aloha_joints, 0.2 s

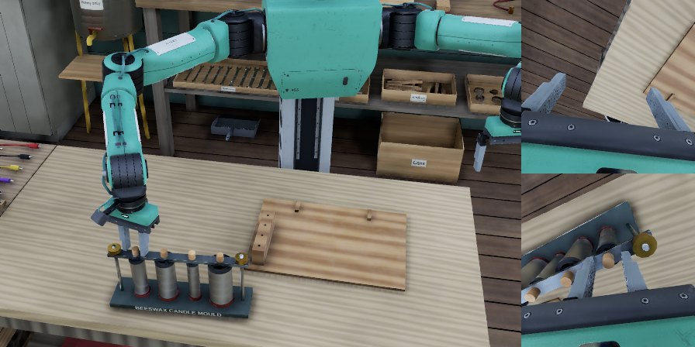R joints 95 49 -102 59 95 -83 36, 720 -511 941, 3 -4 -100, -46 -89 2, 36. L joints 101 54 -92 91 97 -97 37, 623 356 1048, 0 0 -100, 0 -100 0, 110. Torso joints 600. Camera 1808 -308 1923, -81 6 -59, 8 100 -1
[1.766, 0.944, -1.601, 1.588, 1.688, -1.696, 0.650, 1.00, 1.660, 0.862, -1.778, 1.030, 1.651, -1.457, 0.634, 0.33, 0.600]

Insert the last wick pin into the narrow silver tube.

[1.766, 0.944, -1.601, 1.588, 1.688, -1.696, 0.650, 1.00, 1.697, 0.864, -1.761, 1.025, 1.648, -1.510, 0.627, 0.33, 0.600]
